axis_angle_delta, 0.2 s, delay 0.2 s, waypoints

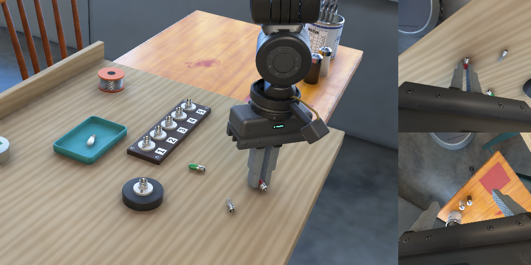R 456 27 247, 0 0 -100, 0 100 0, 110. L 229 496 15, 0 1 -100, 18 98 0, 8. Camera -246 926 486, 71 -46 -54, -50 -86 9

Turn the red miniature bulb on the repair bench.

right position: 0.0 0.0 0.0
left position: 0.0 0.1 -0.1; rotation: 0.00 0.00 1.00 8.0; gripper: 2.2
